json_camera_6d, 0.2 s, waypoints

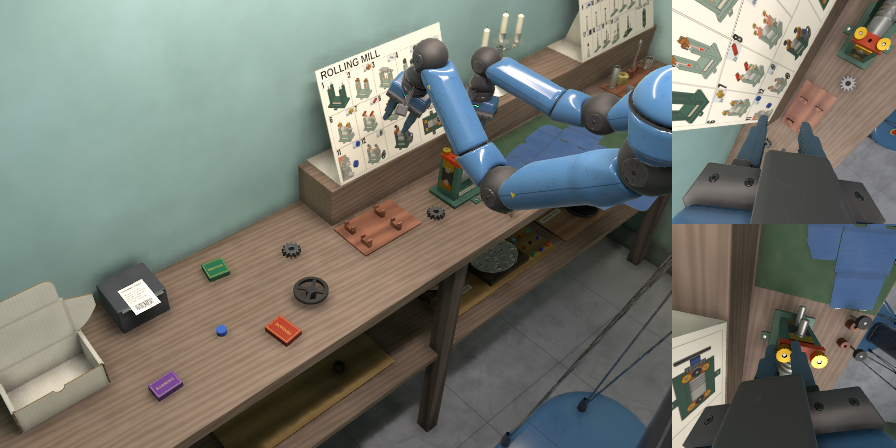R 377 -244 1882, -1 75 67, 89 31 -33, 21. L 147 -247 1637, -24 48 85, 79 60 -12, 44. Base. Camera 1224, 1 -74 -67
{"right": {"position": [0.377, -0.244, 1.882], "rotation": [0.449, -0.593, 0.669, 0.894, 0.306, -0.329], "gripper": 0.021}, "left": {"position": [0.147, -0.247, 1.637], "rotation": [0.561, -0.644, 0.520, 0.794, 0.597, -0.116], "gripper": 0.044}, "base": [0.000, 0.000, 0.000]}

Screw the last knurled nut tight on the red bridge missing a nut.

{"right": {"position": [0.376, -0.244, 1.881], "rotation": [0.790, -0.407, 0.458, 0.613, 0.526, -0.589], "gripper": 0.000}, "left": {"position": [0.146, -0.247, 1.636], "rotation": [0.561, -0.645, 0.519, 0.794, 0.597, -0.116], "gripper": 0.044}, "base": [0.000, 0.000, 0.000]}
